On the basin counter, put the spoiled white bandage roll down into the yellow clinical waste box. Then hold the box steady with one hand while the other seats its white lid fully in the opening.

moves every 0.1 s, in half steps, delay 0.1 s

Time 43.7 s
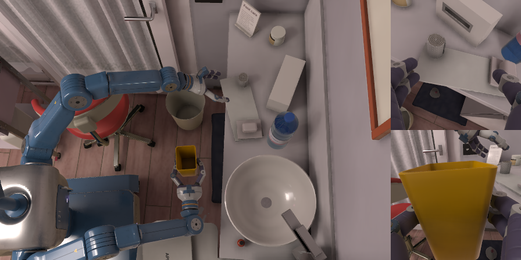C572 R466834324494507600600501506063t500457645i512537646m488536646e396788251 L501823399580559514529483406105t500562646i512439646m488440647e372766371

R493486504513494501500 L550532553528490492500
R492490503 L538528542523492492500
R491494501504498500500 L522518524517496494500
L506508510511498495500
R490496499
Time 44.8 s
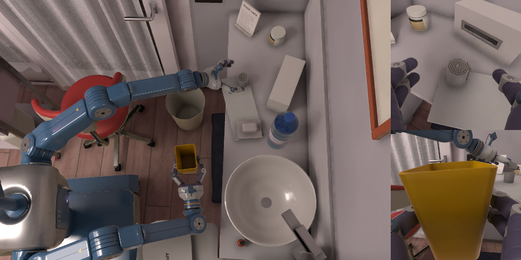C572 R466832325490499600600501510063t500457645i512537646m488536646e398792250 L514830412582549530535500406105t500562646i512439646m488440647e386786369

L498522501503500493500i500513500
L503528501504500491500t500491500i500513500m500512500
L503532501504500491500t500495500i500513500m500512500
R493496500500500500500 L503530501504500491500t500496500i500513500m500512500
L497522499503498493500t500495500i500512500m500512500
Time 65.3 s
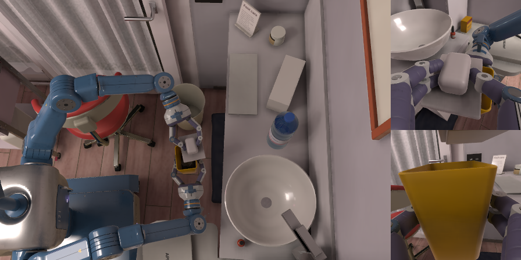C572 R466832325491499600600501509063t500457645i512537646m488536646e398792250 L468804332533546418406509467032t500525645i512475646m488475646e366758366

L471520473500514500500
L486522490
L494516499
hold
hold
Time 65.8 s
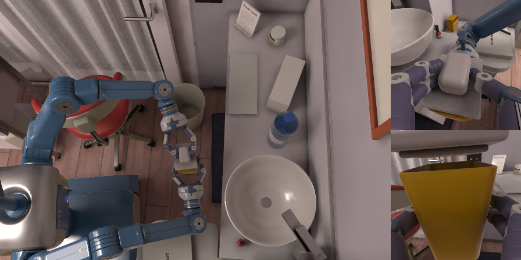C572 R466832325491499600600501509063t500457645i512537646m488536646e398792250 L464808328528546416404509473032t500525645i512475646m488475646e366758365

hold
hold
hold
L497498502
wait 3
L496504500
L496510500
L496514500
L496514500
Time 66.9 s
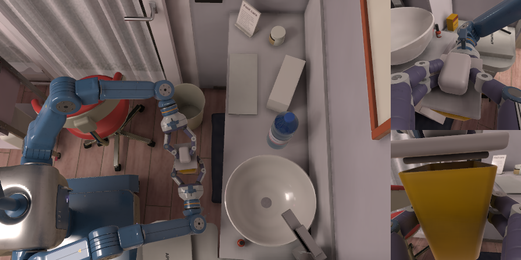C572 R466832325491499600600501509063t500457645i512537646m488536646e398792250 L464809328528546416404509473032t500525645i512475646m488475646e367758365

L496514500
L496516500498498501500
L496518500
L496522500
L497524499500500504500
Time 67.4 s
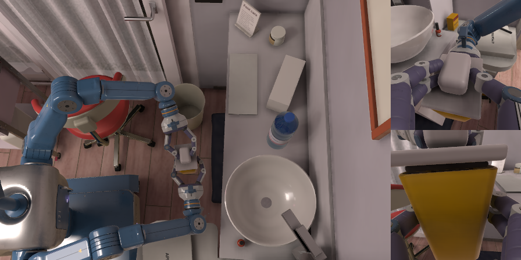C572 R466833325490499600600502510063t500457645i512537646m488536646e398793250 L464812328528545415404508472032t500525645i512475646m488475646e367759366

L496526498500500507500
L494524499497500502500
L494520499495500496500
L493518497502500492500
L493516497510500494500
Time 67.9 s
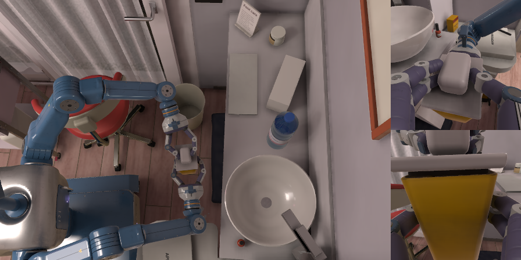C572 R466833325491500600600501509063t500456645i512537646m488536646e398793250 L465814329529541414404508472032t500524645i512475646m488475646e368760367

L495516496513500501500
L495516496511498510500
L496518498503498512500
L494516499498500511500
L494512499498500504500
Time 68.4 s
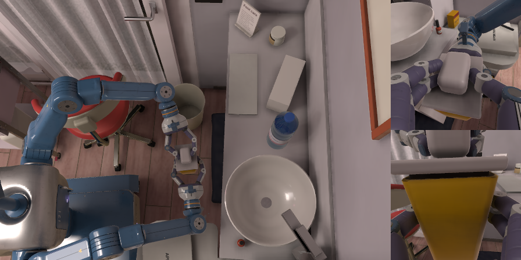C572 R466833325490499600600502510063t500456645i512537646m488536646e398793250 L465814329528546416404508472032t500524645i512475646m488475646e368760366

L493506497501500497500
L492498495
L493494497504500502500
L494492499504500502500
L494490499
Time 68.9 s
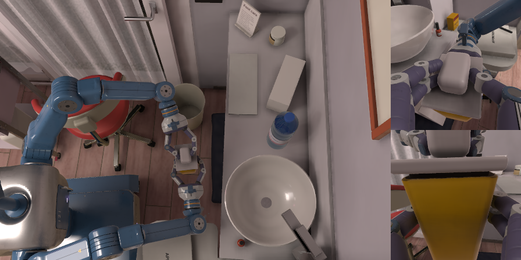C572 R466832325490499600600501510063t500456645i512537646m488535646e398792250 L465812328528546416404508472032t500524645i512475646m488475646e367759366

hold
hold
hold
hold
L496496500
